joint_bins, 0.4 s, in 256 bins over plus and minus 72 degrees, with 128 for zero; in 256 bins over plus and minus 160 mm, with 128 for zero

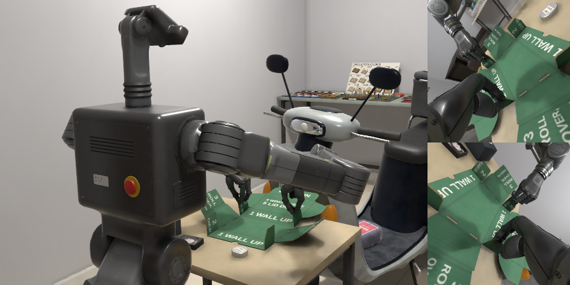R joints 66 37 -71 76 96 -58 -66, 550 -134 840, 21 0 -98, -1 100 0, 0, tips 16 42 124, 22 53 125, 7 53 125, -10 40 60, -21 40 54. L joints 57 27 -56 77 79 -66 -59, 548 76 840, 21 0 -98, -1 100 0, 0, tips 15 -39 124, 23 -51 125, 6 -51 124, -10 -40 61, -21 -39 55. Torso joints 293. Base. Camera -787 -795 1407, 79 58 -22, 58 -81 -4

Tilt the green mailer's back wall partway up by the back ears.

117 143 126 159 99 157 140 0 128 128 128 128 128 128 128 128 128 128 129 127 128 129 126 114 140 126 158 99 152 138 1 128 128 128 128 128 128 128 128 128 128 127 125 127 128 126 128 128 128 128
